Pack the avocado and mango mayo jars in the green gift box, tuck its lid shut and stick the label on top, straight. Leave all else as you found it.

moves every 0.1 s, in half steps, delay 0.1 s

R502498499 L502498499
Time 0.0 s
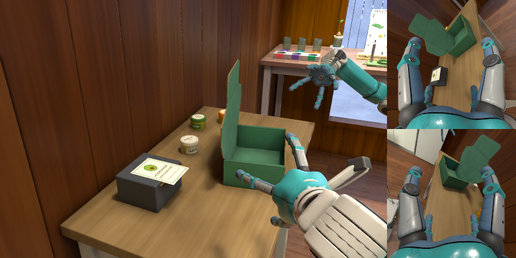C525 R594587509441524423426522563126t500427623i572500623m500572623r428500623e686613543 L535580367494530595599517501126t500573623i573500623m500427623r427500623e596601292

R504494502506500501500
R509490506514498502500
R513484511522498504500
R516480513531498505500
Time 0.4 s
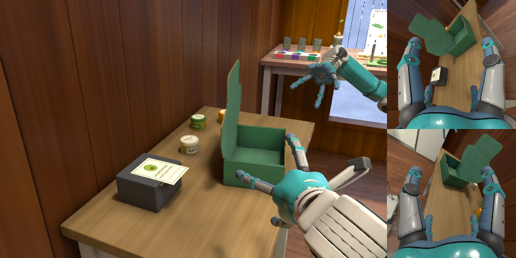C525 R596586511441530425425515564126t500427623i572500623m500572623r428500623e686610545 L535580367494530595599517501126t500573623i573500623m500427623r427500623e596601292

R518480514535496507500
R520480515536496506500
R519480516535496505500
R518478514536496506500
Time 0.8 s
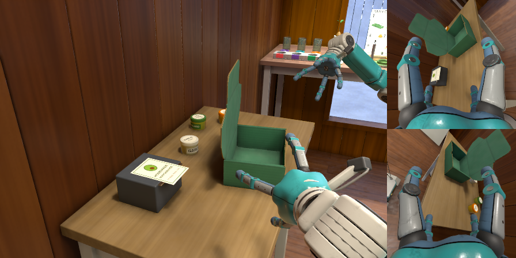C525 R600582514442547433423495564126t500427623i572500623m500572623r428500623e688601550 L535580367494530595599517501126t500573623i573500623m500427623r427500623e596601292

R519478513535496507500
R520480515535498507500
R520478515533498506500
R518478514535496505500
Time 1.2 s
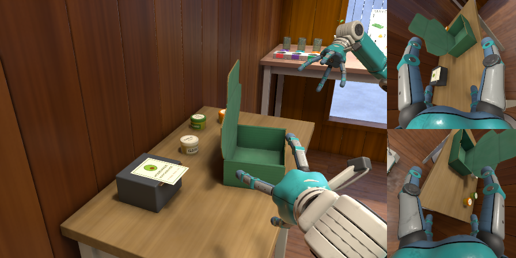C525 R604579518441560446422475558126t500427623i572500623m500572623r428500623e690593554 L535580367494530595599517501126t500573623i573500623m500427623r427500623e596601292

R518480514536496506500
R520480515536496506500
R518482512531498505500
R513486508522498504500
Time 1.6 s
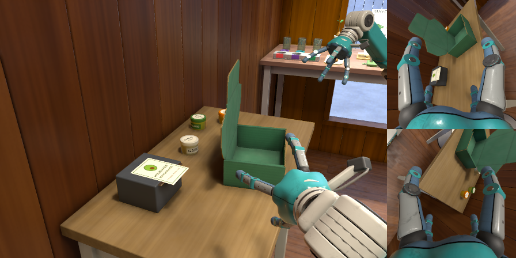C525 R607575521439569461422458547126t500427623i572500623m500572623r428500623e692585556 L535580367494530595599517501126t500573623i573500623m500427623r427500623e596601292

R506492505514498502500
hold
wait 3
R503496500
hold
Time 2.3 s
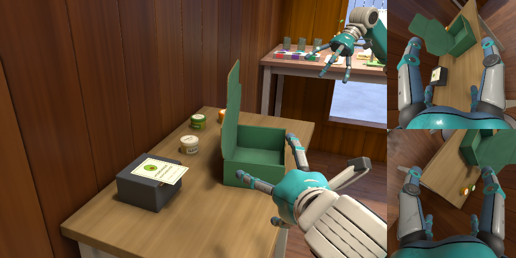C525 R608574522439571465422455544126t500427623i572500623m500572623r428500623e693583557 L535580367494530595599517501126t500573623i573500623m500427623r427500623e596601292

R502496499
hold
hold
hold
B503500506
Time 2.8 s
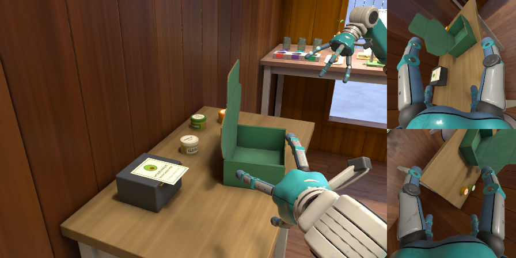C525 R608574522439571465422455544126t500427623i572500623m500572623r428500623e693583557 L535580367494530595599517501126t500573623i573500623m500427623r427500623e596601292

B510500520
B518501539
B525502554
R496498498 L499498498 B528502560
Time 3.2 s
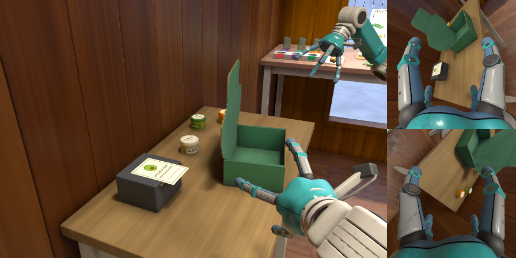C525 R591574518442571459419455536126t500427623i572500623m500572623r428500623e672583561 L534580357485530594598517511126t500573623i573500623m500427623r427500623e602601288

L500498497 B527503555
L502498499 B522504540
B514506516
R504498502 L501496504
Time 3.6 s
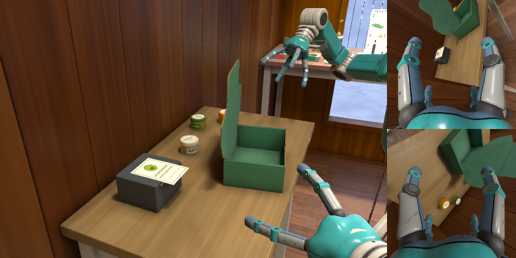C525 R568574509449571451414455524126t500427623i572500623m500572623r428500623e644583563 L534580342472530591596517524126t500573623i573500623m500427623r427500623e612601284

hold
hold
R502498499
hold
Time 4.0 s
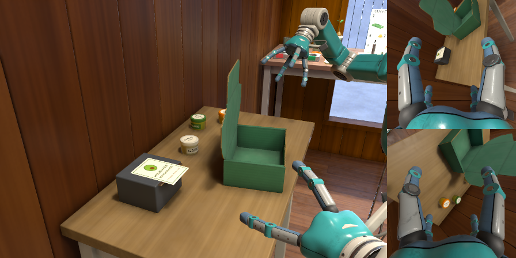C525 R570574511448571452415455526126t500427623i572500623m500572623r428500623e645583563 L533580344473530591596517523126t500573623i573500623m500427623r427500623e609601284

hold
hold
hold
hold
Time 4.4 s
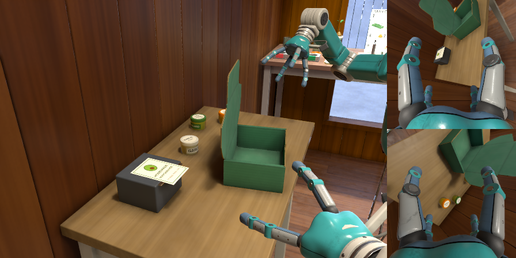C525 R570574511448571452415455526126t500427623i572500623m500572623r428500623e645583563 L533580344473530591596517523126t500573623i573500623m500427623r427500623e609601284

R481506501503500498500t500507500i493500500m500493500r507500500 B500500500
R458516503507498495500t500512500i488500500m500488500r512500500
R435524505508498494500t500511500i489500500m500489500r511500500
R417530507509498491500t500509499i491500499m500491499r509500499
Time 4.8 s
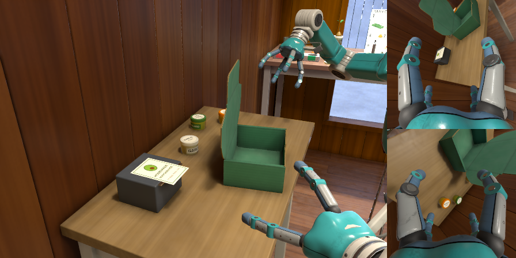C525 R562578511451574454413457523110t500438624i562500624m500562624r438500624e639581563 L534580344473530591596517523126t500573623i573500623m500427623r427500623e610600284

R411534506510498490500t500500501i495500501m500495501r505500501
R413534508513498491500t500512502i478500501m500478501r522500501
R414534507513498491500t500499500i499500500m500499500r501500500
R411534506511498492500t500500499
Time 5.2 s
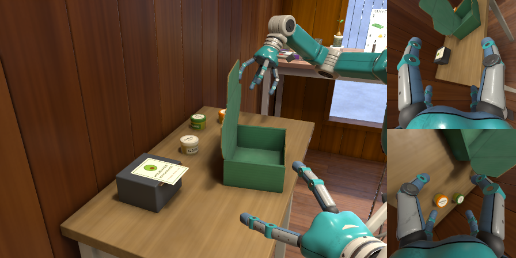C525 R543586513458581460409462518089t500446625i548500625m500548625r452500625e623579558 L533580344473530591596517523126t500573623i573500623m500427623r427500623e610600284

R411534506511498492500t500497498
R411534506513498491500
R411534506513498491500
R411534506511498492500
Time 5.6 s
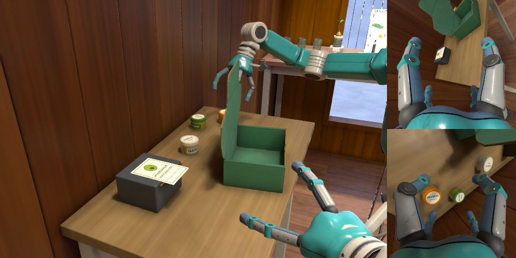C525 R526593514464587466407467513100t500443623i556500624m500556624r444500624e610578551 L533580344473530591596517523126t500573623i573500623m500427623r427500623e609601284

R414534507511498492500
R419532506511498492500
R433524506510498493500
R452516505508500497500
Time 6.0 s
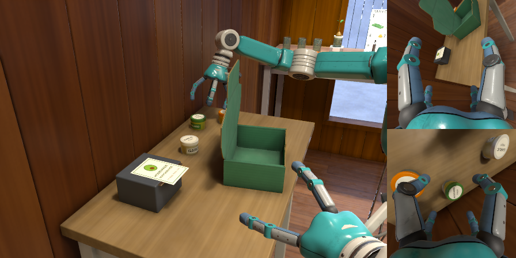C525 R506602516472592473404473508100t500443623i557500623m500557623r443500623e591572533 L533580344473530591596517523126t500573623i573500623m500427623r427500623e609600284

R476506505
R494500502
R501498502500500500500
R502498499
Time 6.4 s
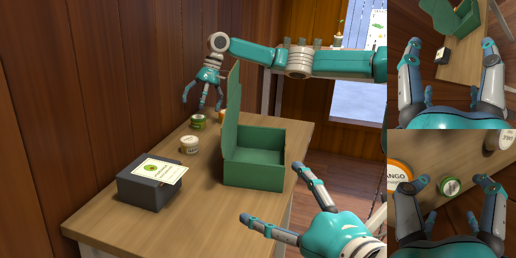C525 R503603517472593475404474508100t500443623i557500623m500557623r443500623e588571530 L533580344473530591596517523126t500573623i573500623m500427623r427500623e609601284

hold
hold
hold
R499516496t500508501i496500500m500496500r504500500
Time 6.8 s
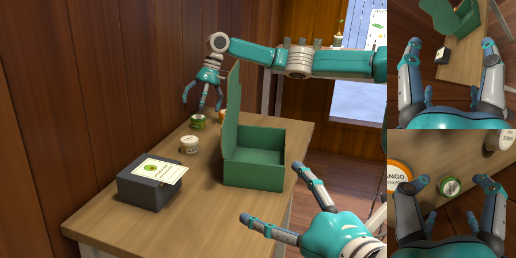C525 R503603516473593475404474508100t500443623i557500623m500557623r443500623e588571530 L533580344473530591596517523126t500573623i573500623m500427623r427500623e609601284

R494538492t500508501
R489550488t500506500i496500500m500496500r504500500
R488546486t500501500i496500500m500496500r504500500
R491538487i496500500m500496500r504500500
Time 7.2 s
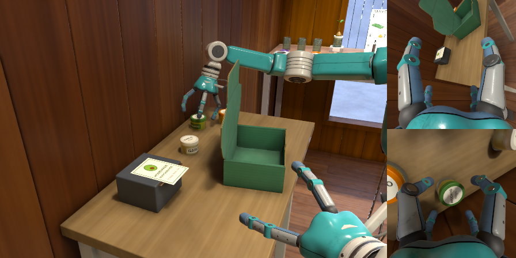C525 R501613514473593474404474508089t500450624i552500623m500552623r448500623e587575527 L533580344473530591596517523126t500573623i573500623m500427623r427500623e609601284

R493528493i496500500m500496500r504500500
R495514496t500502500i496500500m500496500r504500500
Ri495500500m500495500r505500500
R502496499t500503500
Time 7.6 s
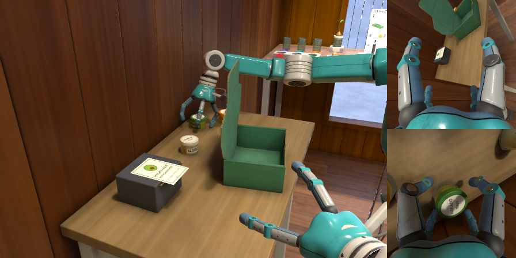C525 R500617513473593475404474508083t500451624i548500623m500548623r452500623e586576525 L533580344473530591596517523126t500573623i573500623m500427623r427500623e609601284

Rt500503500i495500500m500495500r505500500
Ri495500500m500495500r505500500
Rt500503500i495500500m500495500r505500500
Rt500504500i495500500m500495500r505500500
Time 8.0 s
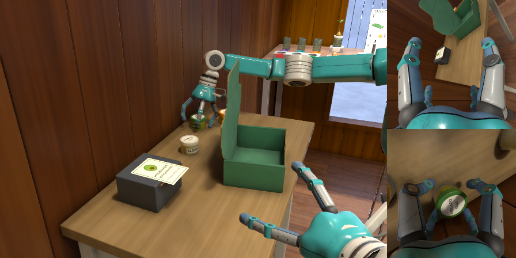C525 R500617513473593475404474508075t500454624i542500623m500542623r458500623e586576525 L533580344473530591596517523126t500573623i573500623m500427623r427500623e609601284

Rt500505500i495500500m500495500r505500500
Rt500505500i495500500m500495500r505500500
Rt500505500i495500500m500495500r505500500
Rt500505500i495500500m500495500r505500500
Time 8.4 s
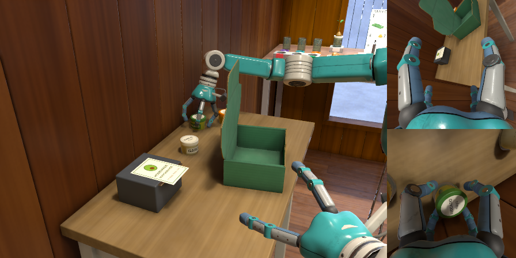C525 R500617513473593475404474508064t500460624i537500623m500537623r463500623e586576525 L533580344473530591596517523126t500573623i573500623m500427623r427500623e609601284

Rt500506500i494500500m500494500r506500500
Rt500501500i494500500m500494500r506500500
Ri494500500m500494500r501500500
R503492500t500499499i499500499m500494499
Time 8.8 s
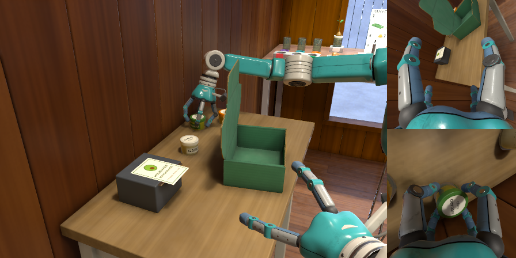C525 R500617513473593475404474508055t500462624i533500624m500531624r466500624e586576525 L533580344473530591596517523126t500573623i573500623m500427623r427500623e609601284

R504472499m500494499
R513450498t500505499i493500498r507500498
R541440496500498500500t500512497i484500495m500487495r517500495
R571442494500496500500t500519495i476500491m500480491r525500491
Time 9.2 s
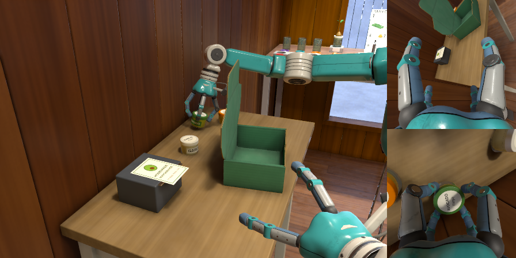C525 R503609512473593475404474507050t500463623i530500623m500527623r467500623e589575529 L533580344473530591596517523126t500573623i573500623m500427623r427500623e609600284

R591446494500496500500t500519494i475500490m500477489r527500489
R596450491500494500500
R599454484500494500500t500519494i478500491m500480491e557502560
R601456480499494498500
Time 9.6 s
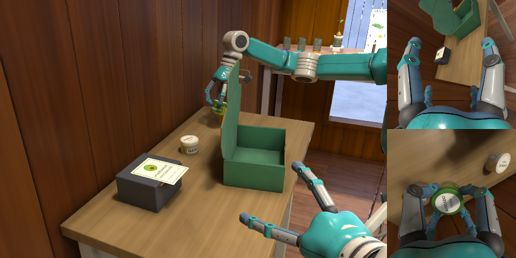C525 R523599510473593474404473504046t500464623i526500622m500524621r468500623e601578543 L533580344473530591596517523126t500573623i573500623m500427623r427500623e609601284

R598458472499492498500
R594460463499490498500
R585466447499490498500
R576472431500488500500
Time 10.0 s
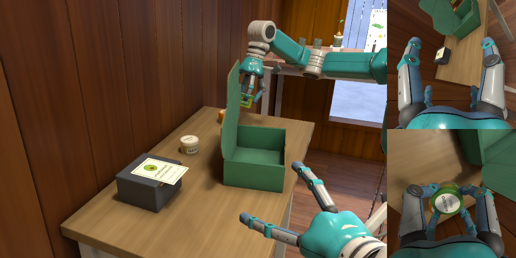C525 R542591502475593472404473498046t500464623i526500622m500524622r468500623e609577550 L533580344473530591596517523126t500573623i573500623m500427623r427500623e609601284

R555484415500486500500m499481491
R531492402499486498500m499481491e465492475
R509502395499486498500i480499492m498481492e453484465
R495506396500488500500i480499492m498481492
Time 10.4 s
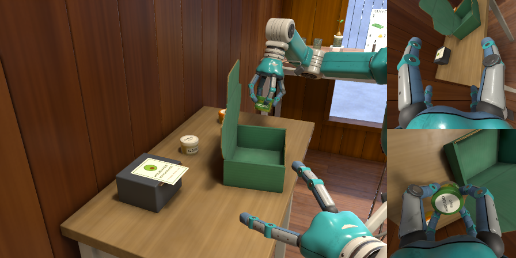C525 R550590485478593470404474490046t500464623i526500622m500524621r468500623e606576548 L533580344473530591596517523126t500573623i573500623m500427623r427500623e609601284

R483508397500488500500i480499492m498481492r527499489
R476508397497488500500i480499491m498481491r527499489
R472506398498490501500i480499491m498481491r527499489
R473506399500490500500i480499491m498481491r527499489
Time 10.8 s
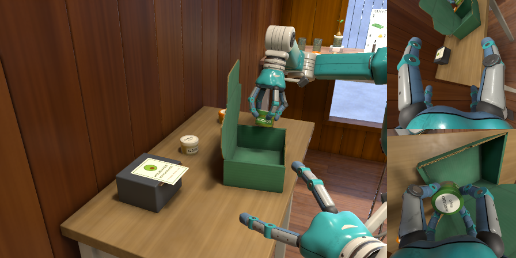C525 R545592460481593468406474481046t500464623i527500622m500524622r468500623e590576531 L533580344473530591596517523126t500573623i573500623m500427623r427500623e609601284

R471504400500490500500i480499492m497482492r526499490
R472502405498492501500i480499492m497482492r526499490
R476500421498494501500i480499492m497482492r527499489
R484498443500494500500i480499492m497482492r527499489
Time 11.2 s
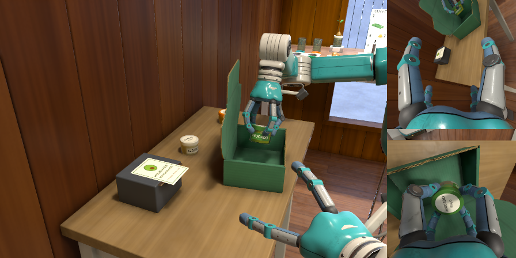C525 R539594440483593467407474475047t500464623i527500622m500524622r468500623e581574514 L533580344473530591596517523126t500573623i573500623m500427623r427500623e609601284

R494496470i480499491m497482492r527499489
R500496490i480498491m496482492r527498489
Ri480498491m496482492r527498489
Ri480498491m496482492r527498489
Ri480498491m496482492r526498489
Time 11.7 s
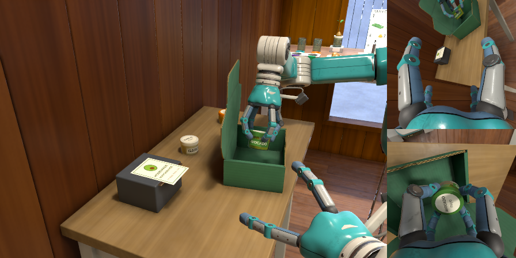C525 R538594436484593467407474473047t500464623i526500622m500524622r468500623e580574511 L533580344473530591596517523126t500573623i573500623m500427623r427500623e609601284

Ri480498492m496482492r526498489
R500506497i480498492m496482492r527498489
R498524494i480498492m496482492r527498489
R497540492i480498492m496482492r527498489
R495550493i480498492m495482492r527498489
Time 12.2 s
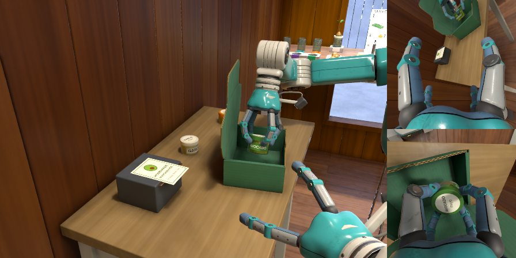C525 R537599435484593466407474473047t500464623i527500622m500524622r468500623e580577510 L533580344473530591596517523126t500573623i573500623m500427623r427500623e609601284

R495554493i481498492m495482492r527498489
R498554497i481498492m495482492r527498489
R499546498i481498492m495482492r527498489
R502536499i481498492m495483493r527498489
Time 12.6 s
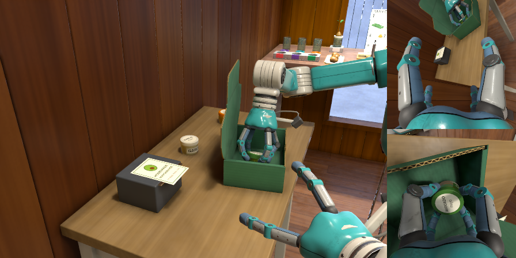C525 R536610434484593467407474473047t500464623i527500622m500524622r468500623e581582510 L533580344473530591596517523126t500573623i573500623m500427623r427500623e609601284

R502526499i481498492m495483493r527498489
R503522500i481498492m495482493r526498490
R501524502i481498492m495482492r526498490
R502524503t500518495i478500490m500479490
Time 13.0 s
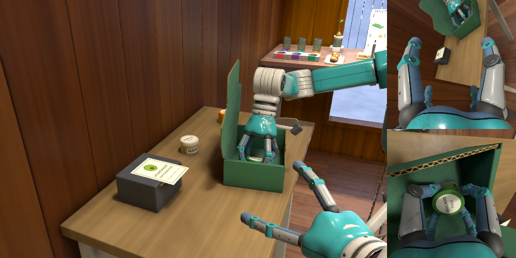C525 R536613434483592466408473473047t500465622i527500622m500525622r468500622e582585510 L534580344473530591596517523126t500573623i573500623m500427623r427500623e609601284

hold
hold
R501508502505500497500
R500496500509500496500
R500496500516500491500
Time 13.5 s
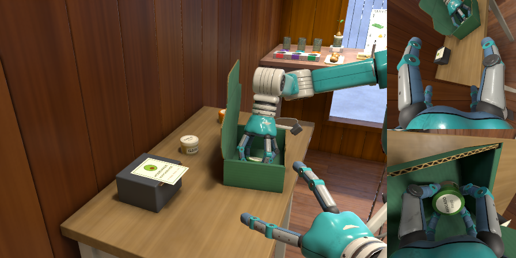C525 R536613434484593467407474473046t500464622i527500622m500524622r468500623e582584510 L533580344473530591596517523126t500573623i573500623m500427623r427500623e609601284

R501498502522500489500
R501500502527500486500
R502500503528500485500i479500491m500481491
R501502502524500488500
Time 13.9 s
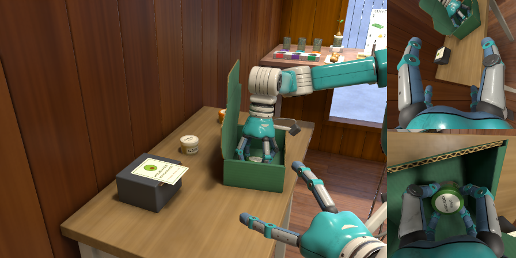C525 R536613435493599485405489469047t500464623i527500622m500524622r468500623e578577500 L533580344473530591596517523126t500573623i573500623m500427623r427500623e609601284

R500504500516500491500
R502502499509500496500
hold
R501498502
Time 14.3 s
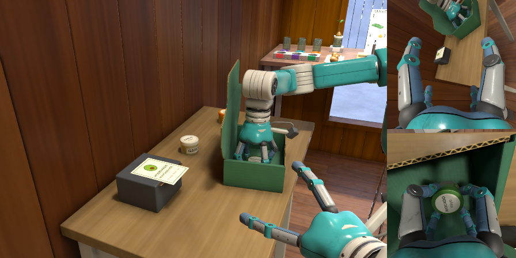C525 R536614435499600496405497468047t500464623i527500622m500524622r468500623e577575496 L533580344473530591596517523126t500573623i573500623m500427623r427500623e609601284

hold
Rt500514496i484500494m500485494r520500493
Rt500505499i494500498m500495498r507500498
Rt500499500i501500500m500501500r499500500
Rt500498500i502500500m500502500r498500500
Rt500497500i503500500m500503500r497500500
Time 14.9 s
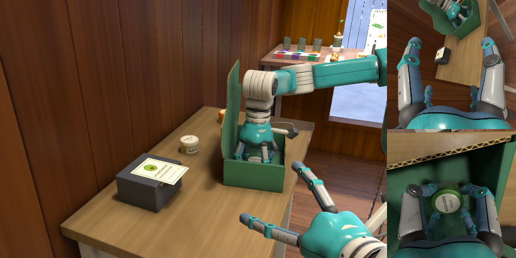C525 R536614435499600496405497469050t500462623i528500622m500525622r466500623e577575496 L533580344473530591596517523126t500573623i573500623m500427623r427500623e609601284

Rt500496500i504500500m500504500r496500500
Rt500492500i513500500m500515501r492500500
Rt500495500i512500501m500515501
Rt500499500
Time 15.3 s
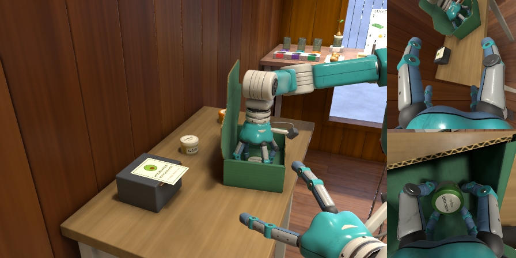C525 R536615435499600495405497469068t500455623i538500623m500536623r459500623e577575496 L533580344473530591596517523126t500573623i573500623m500427623r427500623e609601284

Rt500502500i506500500r498500500
R502494499i504500500
R503476500i504500500
R503454500e496468501
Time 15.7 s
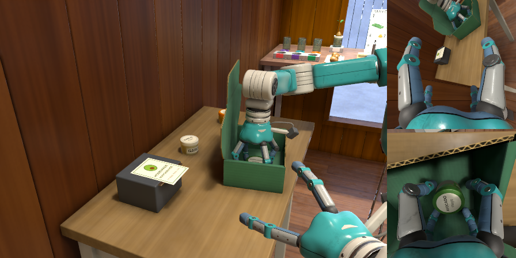C525 R536613435499600495405497469072t500457623i543500623m500542623r457500623e577574496 L533580344473530591596517523126t500573623i573500623m500427623r427500623e609601284

R507432507i501500500e493444507
R513420518i499500500e497428524
R524428541i498500500e508434556
R535446566496502501500e518446585
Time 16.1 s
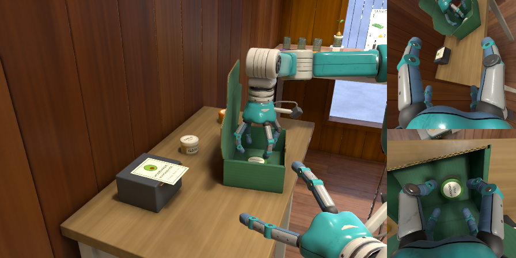C525 R539598439498600495405497469072t500457623i544500623m500542623r457500623e576561502 L533580344473530591596517523126t500573623i573500623m500427623r427500623e609601284

R543468585494502502500e529474600
R545482591494500502500e537496601
R543492592494500502500
R538498595494502502500
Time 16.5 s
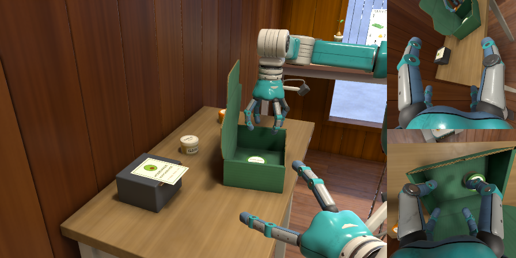C525 R547594458496599491405494470072t500457623i543500623m500542623r457500623e584558524 L533580344473530591596517523126t500573623i573500623m500427623r427500623e609601284

R532498597493502505500
R526502599493500505500
R517508601492500503500
R507512600491502504500
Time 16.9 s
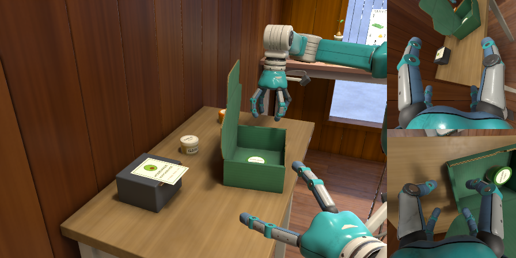C525 R553595479493599485405489471072t500457623i543500623m500542623r457500623e599561543 L533580344473530591596517523126t500573623i573500623m500427623r427500623e609601284

R496514601489502505500
R484516599490502507500
R471518594490502507500
R460518589489502505500
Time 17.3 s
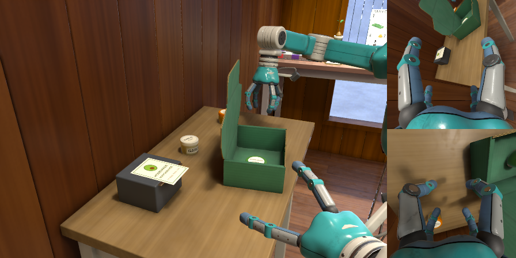C525 R549599501488597478405482473072t500457623i543500623m500542623r457500623e613564554 L533580344473530591596517523126t500573623i573500623m500427623r427500623e609601284

R450516585489502505500
R440512582492502506500
R436508575492502506500
R435506568492502506500
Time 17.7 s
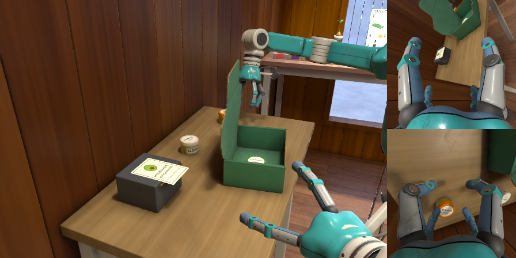C525 R539602516485595472406478476072t500457623i543500623m500542623r457500623e614566555 L533580344473530591596517523126t500573623i573500623m500427623r427500623e609601284

R445502554495500506500
R459500539496500505500
R479498519
R495498506
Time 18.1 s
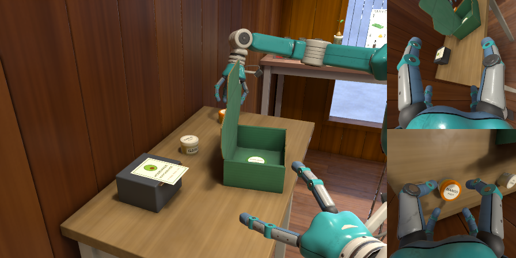C525 R528603527482593467406474477072t500457623i543500623m500542623r457500623e608568551 L533580344473530591596517523126t500573623i573500623m500427623r427500623e609601284

hold
hold
R496500498507500495500t500505500i495500500m500495500r505500500
R490504497514500492500
R484516492520500491500t500505500i495500500m500495500r505500500
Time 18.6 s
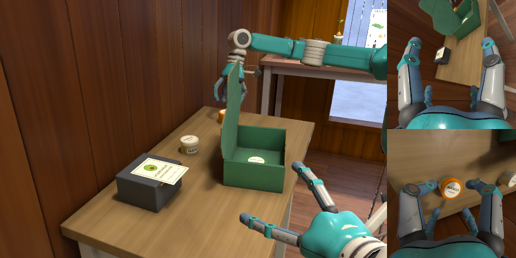C525 R527604527484594470406476476068t500459623i541500623m500540623r459500623e606567549 L533580344473530591596517523126t500573623i573500623m500427623r427500623e609601284

R483530490522502489500t500505500i495500500m500495500r505500500
R487542489514502492500t500505500i495500500m500495500r505500500
R493546490505500497500t500505500i495500500m500495500r505500500
R497540492t500502500i495500500m500495500r505500500
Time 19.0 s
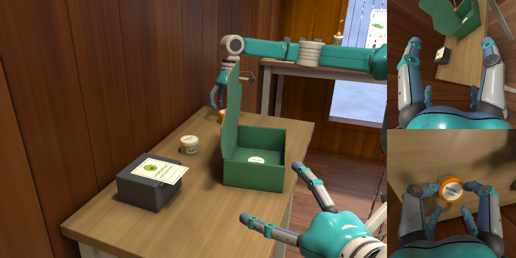C525 R524611525490598482404485475056t500465623i535500623m500535623r465500623e601569545 L533580344473530591596517523126t500573623i573500623m500427623r427500623e609601284

R499538496t500499500m500495500r505500500
R498540497m500495500r505500500
Rm500495500r505500500
Ri498500503m500495500r505500500
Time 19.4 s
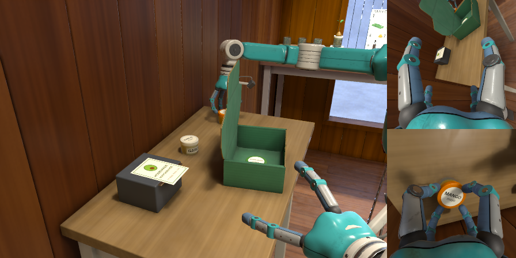C525 R524612524489597480405484474052t500464623i533500620m500529623r470500623e600570544 L534580343473530591596517523126t500573623i573500623m500427623r427500623e609601284

Rm500495500r505500500
Rt500500501m500500499r501500500
Rt500506499i495500502m500491497r509500497
Rt500513496i485500498m500482492r518500492
Rt500519494i478500495m500475488r526500488
R501532502t500514496i483500497m500481492r519500492
